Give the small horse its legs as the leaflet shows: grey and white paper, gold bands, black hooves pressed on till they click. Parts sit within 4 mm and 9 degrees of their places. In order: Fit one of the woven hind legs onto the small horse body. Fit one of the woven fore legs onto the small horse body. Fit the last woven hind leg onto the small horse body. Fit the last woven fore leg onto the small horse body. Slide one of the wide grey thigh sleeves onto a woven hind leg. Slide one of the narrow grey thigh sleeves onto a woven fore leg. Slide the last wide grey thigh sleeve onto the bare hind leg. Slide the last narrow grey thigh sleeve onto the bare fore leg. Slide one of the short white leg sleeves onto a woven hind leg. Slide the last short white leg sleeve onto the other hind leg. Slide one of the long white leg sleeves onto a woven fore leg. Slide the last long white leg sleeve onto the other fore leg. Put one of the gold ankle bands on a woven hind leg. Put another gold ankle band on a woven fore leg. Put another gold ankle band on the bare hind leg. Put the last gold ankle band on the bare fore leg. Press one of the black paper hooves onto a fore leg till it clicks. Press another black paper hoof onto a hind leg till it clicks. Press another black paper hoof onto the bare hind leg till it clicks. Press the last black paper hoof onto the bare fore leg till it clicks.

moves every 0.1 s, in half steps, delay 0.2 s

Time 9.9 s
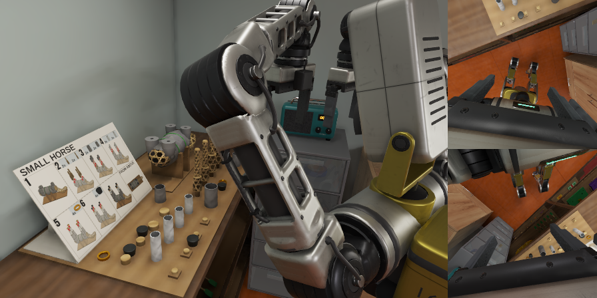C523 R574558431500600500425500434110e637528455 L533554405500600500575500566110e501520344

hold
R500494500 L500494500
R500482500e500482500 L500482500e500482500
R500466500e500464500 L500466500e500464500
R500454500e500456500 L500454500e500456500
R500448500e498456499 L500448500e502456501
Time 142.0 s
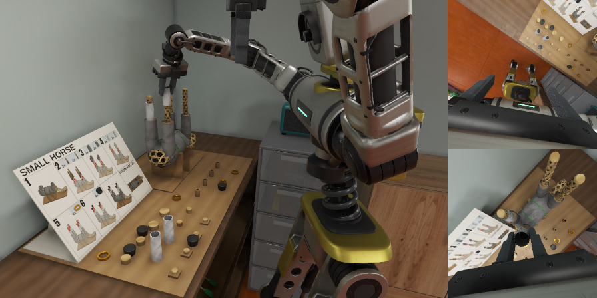C523 R449572530476593529576500564029e527535543 L507520406500600500495500600110e535486343

R500548500
R500532500
R502516499
hold
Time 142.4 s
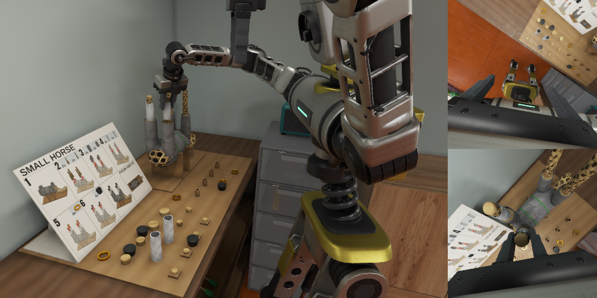C523 R449583530476593529577500564029e527538544 L507520406500600500495500600110e535486343

R500500500
hold
R500500500500500500515
hold
hold
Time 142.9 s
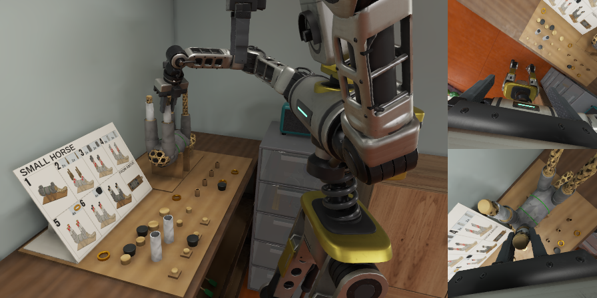C523 R449585530476593528576500564029e528538544 L507520406500600500495500600110e535486343

hold
R501500498
R509498483
R520496463
R527506436500498500500
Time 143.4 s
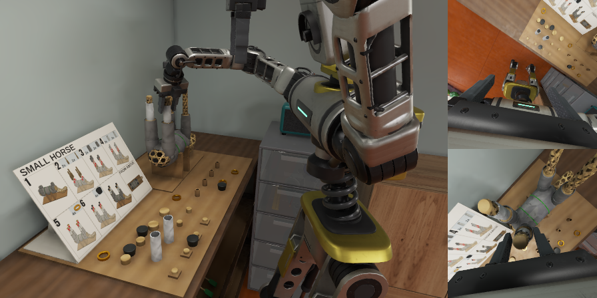C523 R449585529476593529576500564044e528538544 L507520406500600500495500600110e535486343

R529522414500496500500e484490490
R526536405500496500500
R521542402500494500500
R517550403500494500500
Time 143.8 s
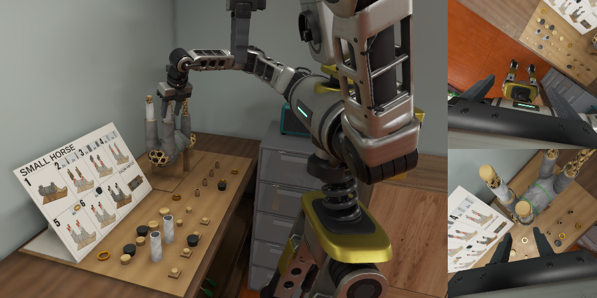C523 R455587514475593528575500566044e524537542 L507520406500600500495500600110e535486343

R513552404499494498500
R511554405499494498500
R509556405498492501500e441500449
R510558407498492501500e442506444
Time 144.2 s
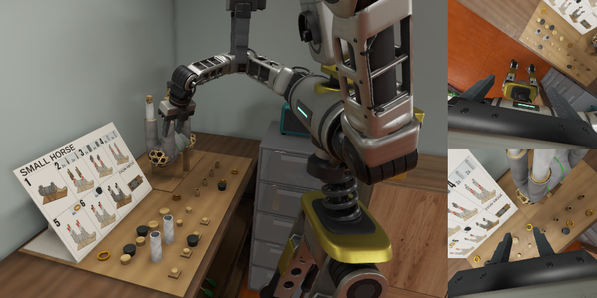C523 R458598493474593528572499569044e512538534 L507520406500600500495500600110e535486343

R508558408500494500500e440514439
R505560407500494500500
R506562408498492501500
R506562410498494499500
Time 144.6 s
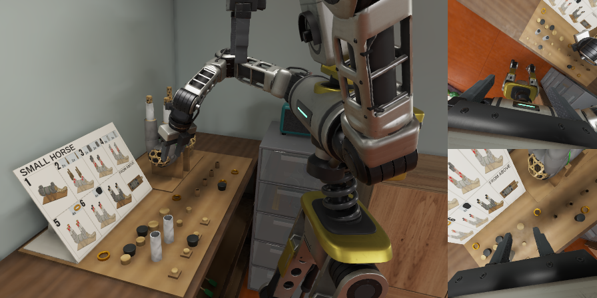C523 R460611472473592526569500573044e499541520 L507520406500600500495500600110e535486343

R505562411498494499500
R504560415500494500500
R505556425e474534426
R503544447e484524448
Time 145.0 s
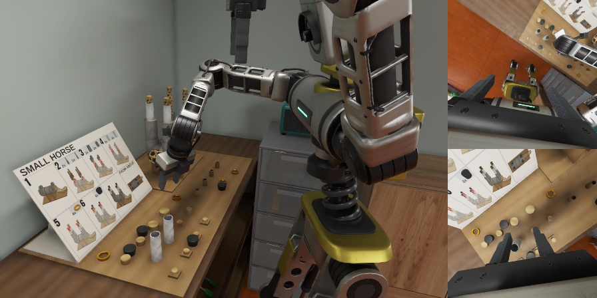C523 R461625452472593524565500576044e490549503 L507520406500600500495500600110e535486343

R501530468498498501500
R500516487
hold
R500500500
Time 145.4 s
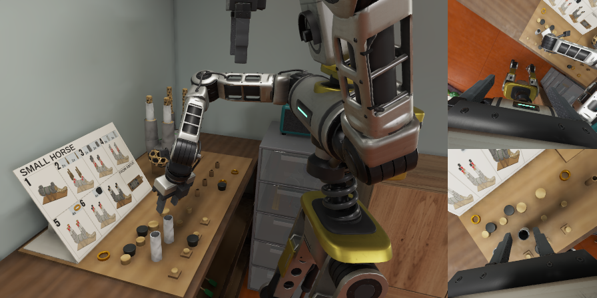C523 R462633442472593524564500577044e487554494 L507520406500600500495500600110e535486343

hold
hold
R501520502500500500497
R501542502
R501552502500500500497
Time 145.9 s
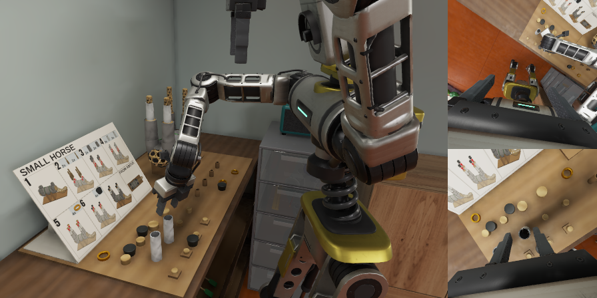C523 R462635442471593524564500577041e487555494 L507520406500600500495500600110e535486343

R500548500
R500538500500500500497
R500526500
R501514502
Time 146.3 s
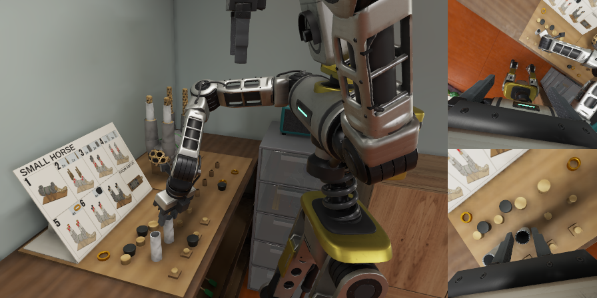C523 R462645442472593524564500577035e488561492 L507520406500600500495500600110e535486343

hold
R500498500
R499498498500500500497
hold
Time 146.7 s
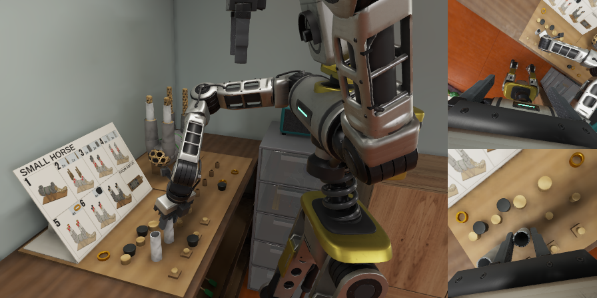C523 R462647443472593524564500577035e488562492 L507520406500600500495500600110e535486343

R500500500500500500497
hold
R500500500500500500497
hold
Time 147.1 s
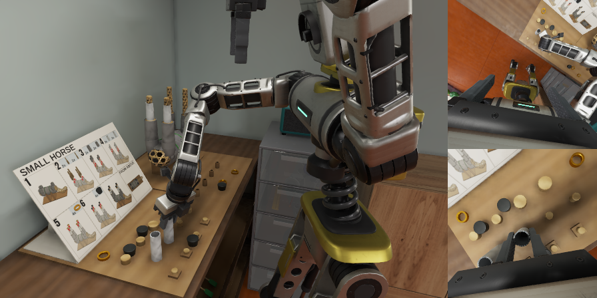C523 R462647442472593524564500577029e488562492 L507520406500600500495500600110e535486343

hold
R500500500500500500497
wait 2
R500482500
R501462502
R504456507e498466515
R508458514
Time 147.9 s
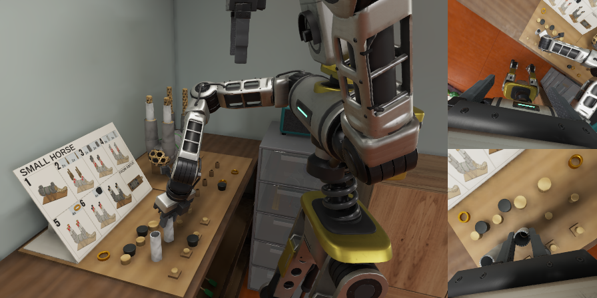C523 R462643443471593524564500577029e488560493 L507520406500600500495500600110e535486343

R515448529
R522434546
R526424559
R524420566
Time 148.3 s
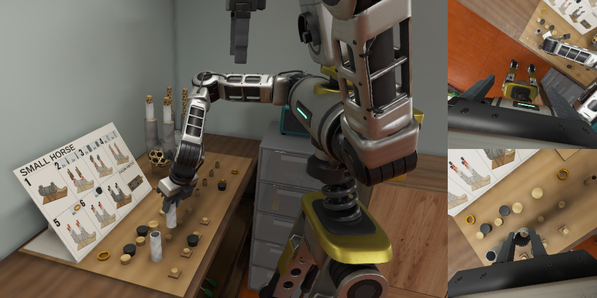C523 R465631449471593524564500577029e489551501 L507520406500600500495500600110e535487343

R521422569
R517422572e548452575
R514424575e556454575
R511426578
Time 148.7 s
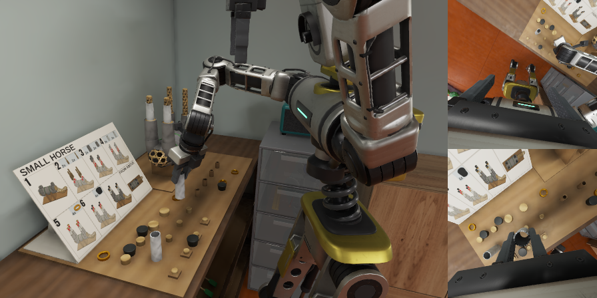C523 R470614464471593524564500577029e498541519 L507520406500600500495500600110e535486343

R508428581
R506430582
R502432583
R498434584
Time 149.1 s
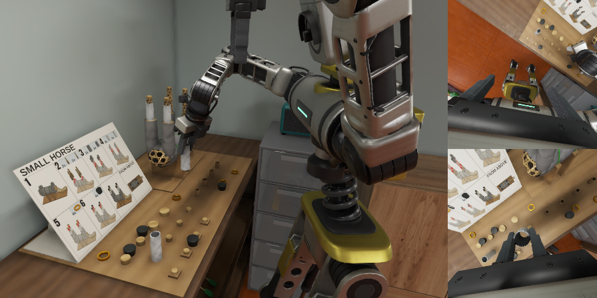C523 R472598481471593524564500577029e514536535 L507520406500600500495500600110e535486343

R495434587
R493438588
R489440589
R486444592
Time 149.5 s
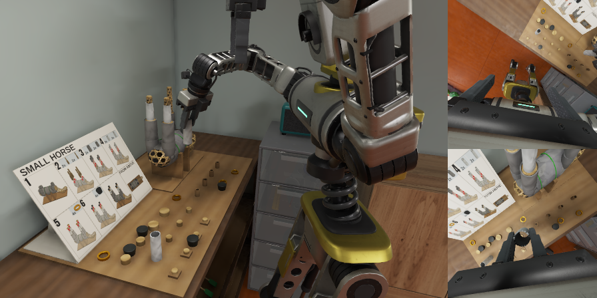C523 R471583500472593523564500577029e530537545 L507520406500600500495500600110e535486343

R482446593
R480448592
R476452593e523496506
R472454594
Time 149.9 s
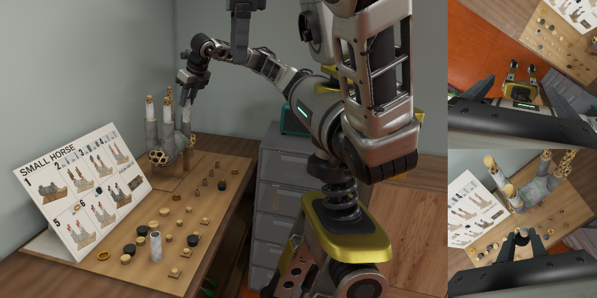C523 R468571520472593523564500577029e539540549 L507520406500600500495500600110e535486343

R470456595
R466460596
R462464595
R459468594
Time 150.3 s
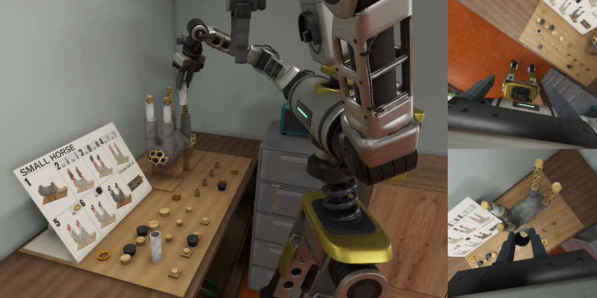C523 R461561541472593523564500577029e540539549 L507520406500600500495500600110e535486343

R455472593
R451476594
R449482588
R453488579
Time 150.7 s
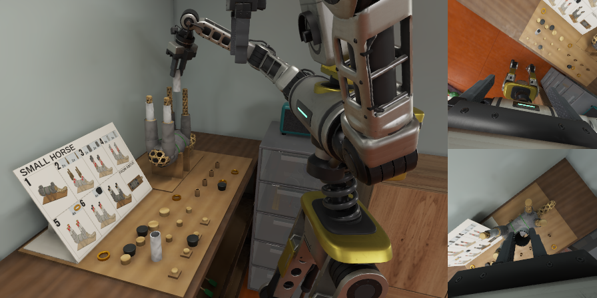C523 R452555562472593523564501577029e533534546 L507520406500600500495500600110e535486343

R463496557
R475502535
R486502517
hold
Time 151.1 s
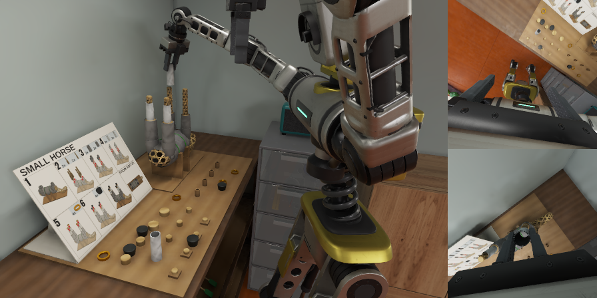C523 R444554575472593523564500577029e523530540 L507520406500600500495500600110e535486343

hold
hold
hold
hold
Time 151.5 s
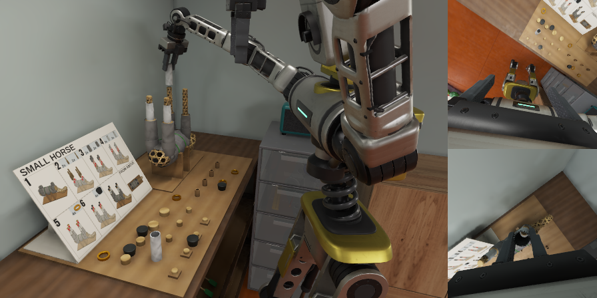C523 R444554576472593524564500577029e522530539 L507520406500600500495500600110e535486343

R498508501
R498516499502500501500
R498522499
R500526500
R500530500
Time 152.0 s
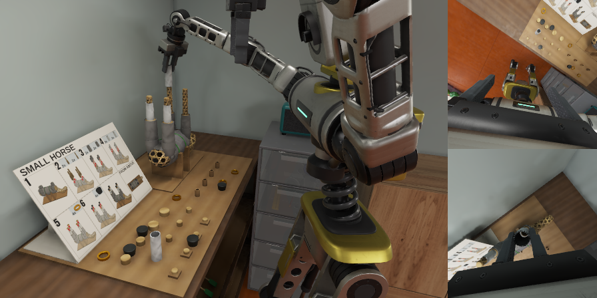C523 R443557575471592525564500577029e523532540 L507520406500600500495500600110e535486343

R500532500
R500540500498500501500
R500550500
R500556500e512512511
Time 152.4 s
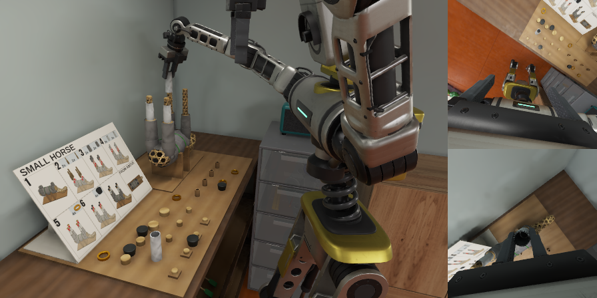C523 R443565575471593524564500577029e525535542 L507520406500600500495500600110e535486343

R500560500
R502560499
R502558499
R500544500
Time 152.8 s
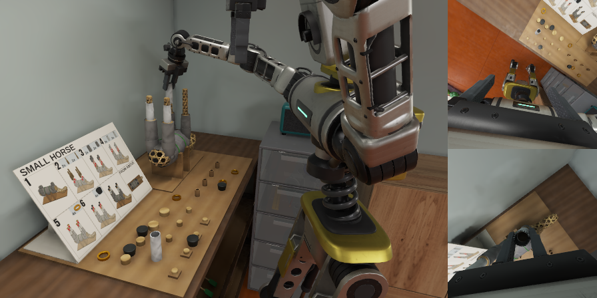C523 R443577575471593524564500577029e528539545 L507520406500600500495500600110e535486343

R500530500
R500514500
hold
hold
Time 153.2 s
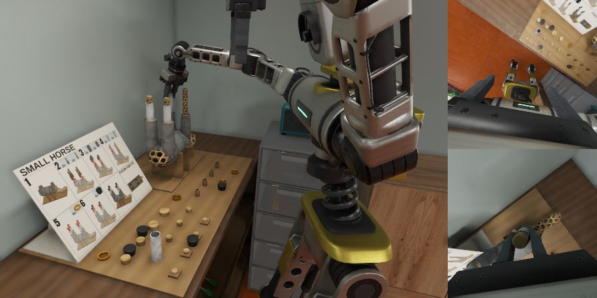C523 R443585575471593524564500577029e529541545 L507520406500600500495500600110e535486343

hold
hold
R499498498
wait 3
R500500500500500500516
hold
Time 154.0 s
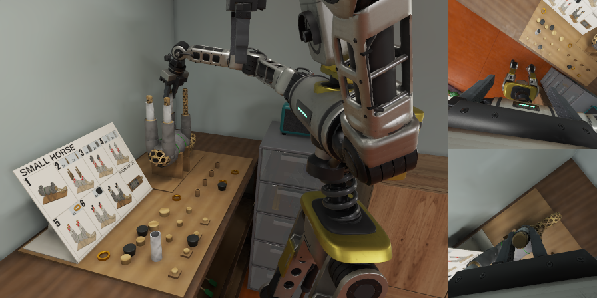C523 R443584575471593524564500577029e529541545 L507520406500600500495500600110e535486343

hold
hold
R503490497
R508472491
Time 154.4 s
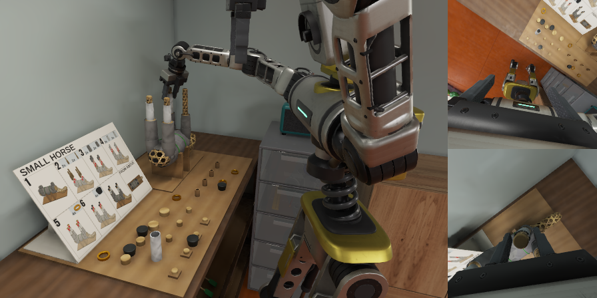C523 R443584575471593524564500577045e529541545 L507520406500600500495500600110e535486343

R516452478
R523434460499500498500
R526430440
R527438423499500496500
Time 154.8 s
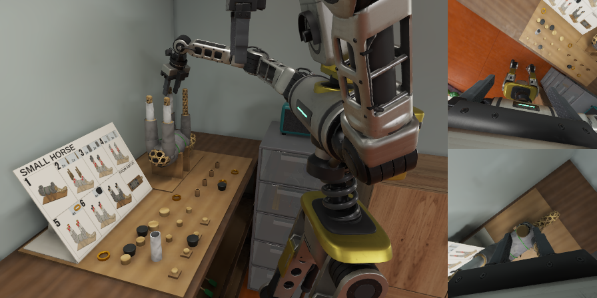C523 R447575570471593524564500577045e532539546 L507520406500600500495500600110e535486343

R525456409497500497500
R520474400497500497500
R516490395497500497500
R513502392496500495500e492486494
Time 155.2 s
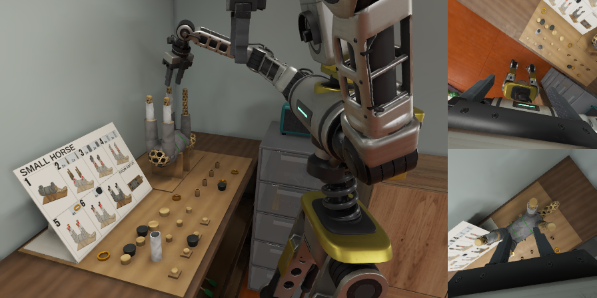C523 R452564551473593523564500577045e534538547 L507520406500600500495500600110e535486343

R511516390496500495500
R509524391494500495500
R508530393
R506536396497500497500
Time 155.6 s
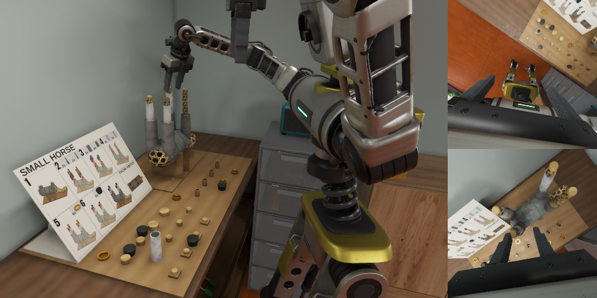C523 R455566528475595521564500577045e531535545 L507520406500600500495500600110e535486343

R505540398496500495500
R504542401494500495500e459488475
R504546401e455488470
R504548403497500497500e452492466
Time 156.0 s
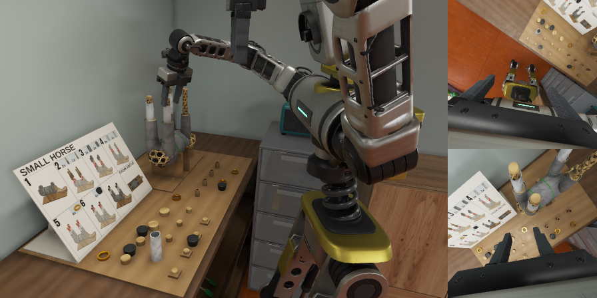C523 R456575506478596519564500577045e523533541 L507520406500600500495500600110e535486343

R502552403496500495500
R503554405496500495500
R503556407495500497500
R502556408495498497500
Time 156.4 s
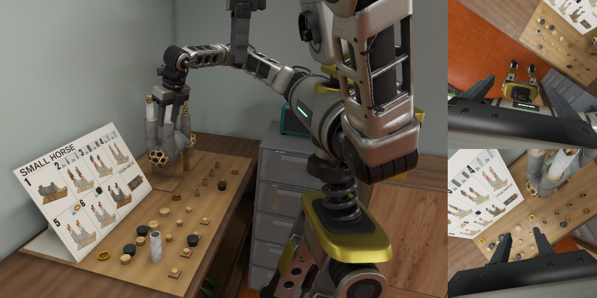C523 R456586484481597517565499576045e511533532 L507520406500600500495500600110e535486343

R500558410497498497500
R500560410497500497500e451510440
R501562412497500497500
R501562412497500497500
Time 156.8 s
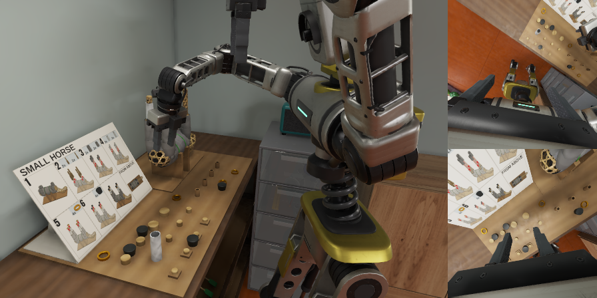C523 R457599464483597515564499577045e499535519 L507520406500600500495500600110e535486343

R501564414495500497500
R501564414
R500566416498500499500
R501568418
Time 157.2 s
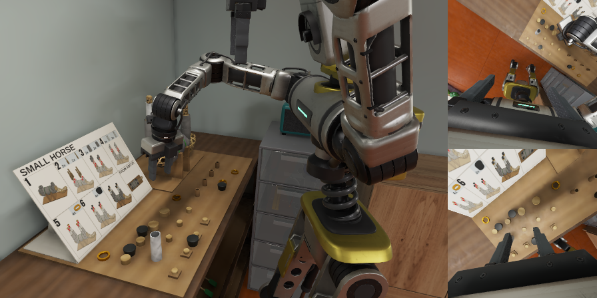C523 R457613445485598513564500577045e490542504 L507520406500600500495500600110e535486343

R499568421498500499500
R499566427
R499556442
R499540463498498501500
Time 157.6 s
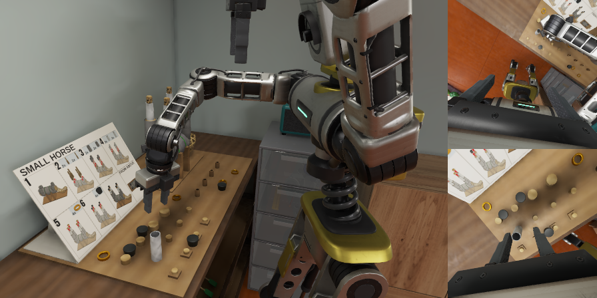C523 R457628428487598512565499576045e486552486 L507520406500600500495500600110e535486343

R499522482
R498508494
hold
hold
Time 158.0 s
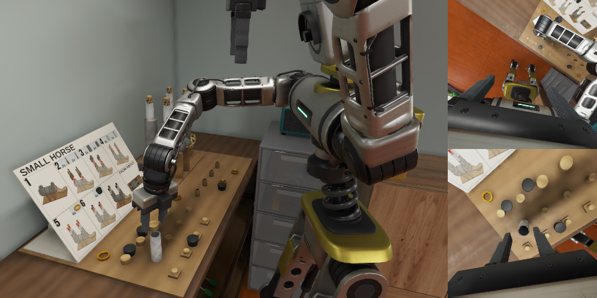C523 R457634422487598511564500577045e486556481 L507520406500600500495500600110e535486343

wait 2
R501520502500500500497
R502542501
R502550501500500500497
R501546502
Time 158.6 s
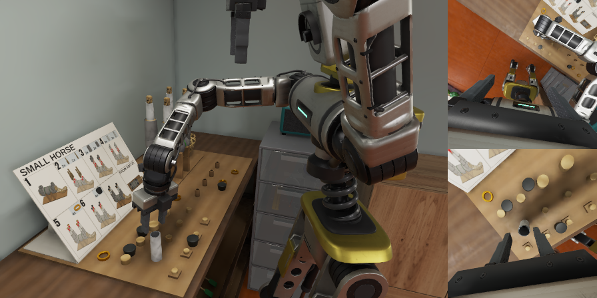C523 R457637423487598511564500577042e486559480 L507520406500600500495500600110e535486343

R501538502500500500497
R501526502
R500512500
hold
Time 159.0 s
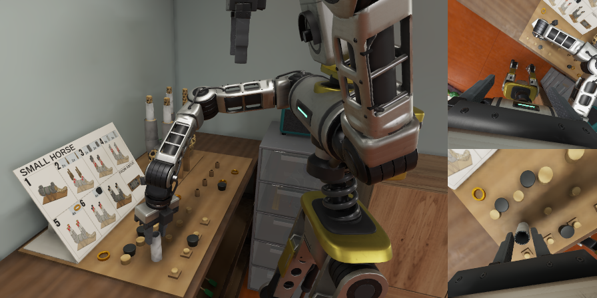C523 R457646423487598511564500577036e486563479 L507520406500600500495500600110e535486343

hold
R500500500500500500497
hold
R500500500500500500497
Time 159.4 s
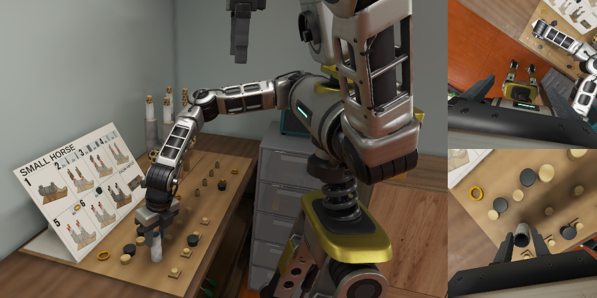C523 R457647423487598511564500577033e487564479 L507520406500600500495500600110e535486343

hold
R500500500500500500497
hold
R500500500500500500497
hold
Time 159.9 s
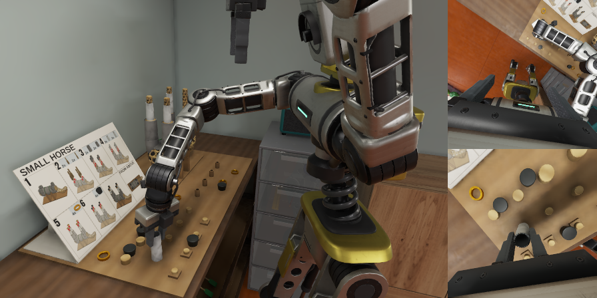C523 R457647423487598511564500577029e487564479 L507520406500600500495500600110e535486343

hold
R500480500e496480501
R501458502
R503440510
R509430522
R515422542500502500500
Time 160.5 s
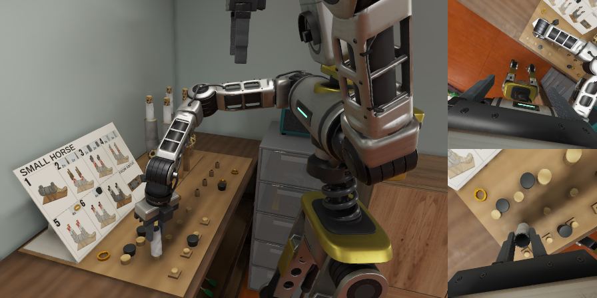C523 R457639424486598511564500577029e486558481 L507520406500600500495500600110e535486343

R520420559
R521420571499504498500
R521422575
R520426580502504499500
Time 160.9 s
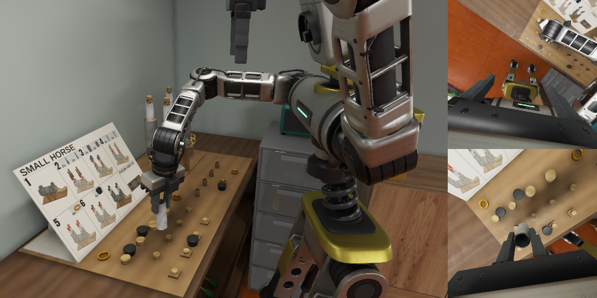C523 R461622436486598511565501576029e488547496 L507520406500600500495500600110e535486343

R520428582
R519432584501504498500
R515434585499504498500
R514436588500504500500e555472573
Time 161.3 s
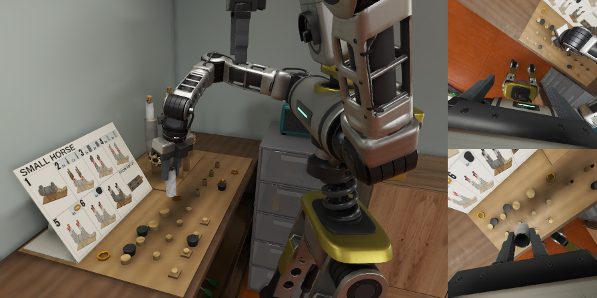C523 R466606453487598512567500574029e496539514 L507520406500600500495500600110e535486343

R514438590502504499500e561474570
R512440590501504498500
R511440591
R507442594500504500500
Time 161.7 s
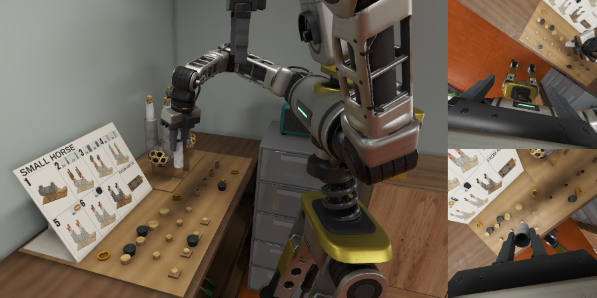C523 R469592472487599512569500572029e509534530 L507520406500600500495500600110e535486343

R505444594
R504448597502504499500
R504448597502506499500
R502450598
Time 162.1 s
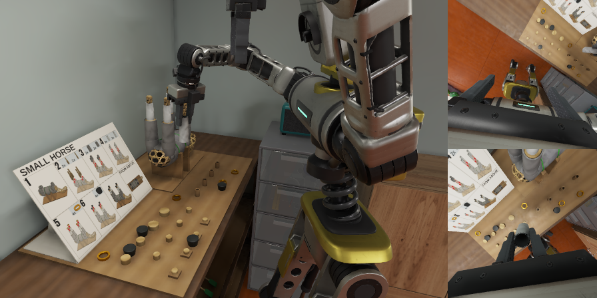C523 R470579493487599512571501571029e523535541 L507520406500600500495500600110e535486343

R498452599502504499500
R496456599502504499500e539504518
R494456600502504499500e533500513
R493458602502504499500
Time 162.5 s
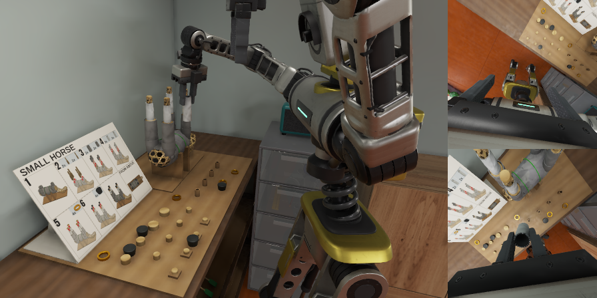C523 R470569515488599512573500568029e534537547 L507520406500600500495500600110e535486343

R491462603500504500500
R487466602500504500500
R485468603502504499500
R481470604
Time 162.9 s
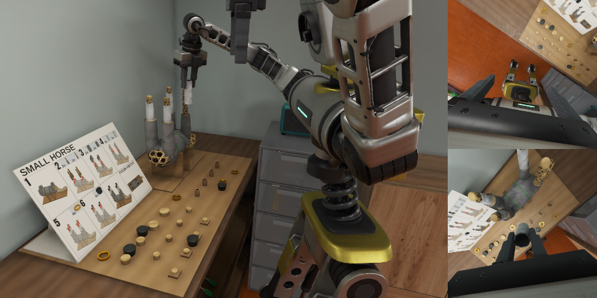C523 R468560537489599512575501566029e537538548 L507520406500600500495500600110e535486343

R479474602502502501500
R477480599502504501500
R475486591
R478494567
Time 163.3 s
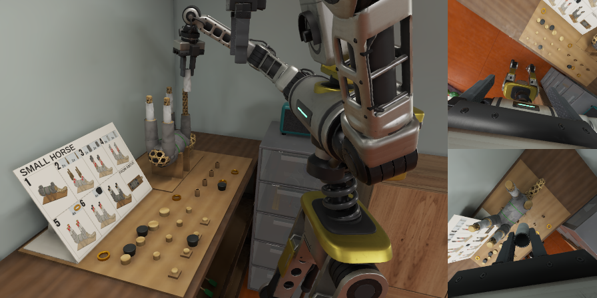C523 R464555560489599512576500565029e534535546 L507520406500600500495500600110e535486343

R485500540e482484489
R491502519e496488495
Re498496499
hold
